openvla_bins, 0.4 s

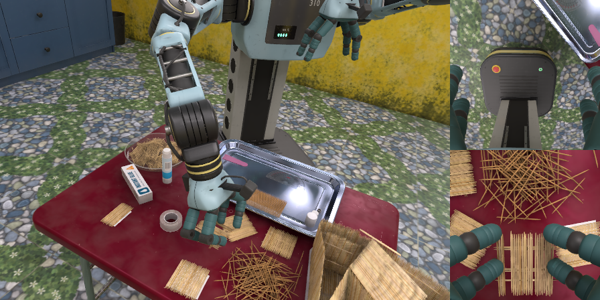R -5 157 582, 20 90 39, -53 44 -72, 33, tips 19 -26 114, 19 23 113, -19 28 115, -19 -28 114. L 253 -237 777, -9 82 56, -95 10 -30, 112, tips 19 66 131, 19 -66 131, -19 -66 131, -19 66 131. Camera 514, 9 -82 -56

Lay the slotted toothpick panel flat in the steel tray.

135 96 155 128 128 128 75 128 128 128 128 128 128 128 128 128 128 128 128 128 128 128 128 128 128 255 128 128 128 128 128 128 128 128 128 128 128 128
